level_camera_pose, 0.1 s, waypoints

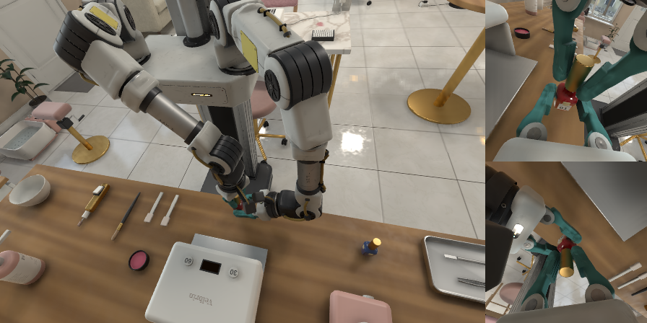R -83 546 291, 0 100 0, -71 0 -71, 16. L -80 586 290, -92 34 19, 20 0 98, 29. Camera 1408, -10 79 61, 99 12 0
R479636323500600500429500429016 L480647323408534519520500598029

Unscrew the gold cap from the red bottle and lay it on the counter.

R479636323500600500428500430000 L480646322408534518520500598000
